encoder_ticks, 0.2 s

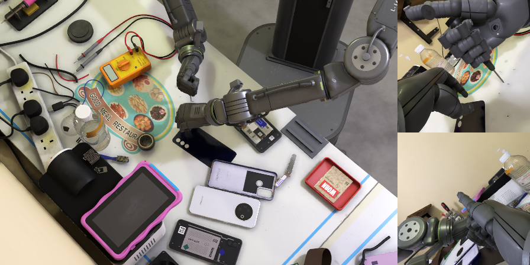R joints -4 51 -41 107 69 35 54, 458 -170 127, 50 86 9, 85 -51 15, 0, tips 59 78 67, 19 36 49, 5 34 43, -10 33 39, -23 30 41. L joints 67 -3 -99 57 98 -25 -32, 507 -202 38, 4 -20 -98, -20 96 -21, 6, tips 12 -26 105, 13 -52 105, 5 -37 62, -8 -34 56, -18 -33 50. Torso joints 717. Base. Camera 1045 67 1380, -36 -16 -92, -34 94 -3
2004,2623,1585,3268,2832,2445,2660,0,59,78,67,19,36,49,5,34,43,-10,33,39,-23,30,41,2807,2014,920,2697,3168,1761,1688,6,12,-26,105,13,-52,105,5,-37,62,-8,-34,56,-18,-33,50,717,0,0,2048

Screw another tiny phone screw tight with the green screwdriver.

2004,2621,1582,3263,2827,2449,2664,0,54,81,67,19,37,47,5,37,44,-10,35,39,-24,31,40,2807,2014,920,2697,3168,1761,1688,6,12,-26,104,13,-53,105,5,-37,63,-8,-34,56,-18,-33,50,717,0,0,2048
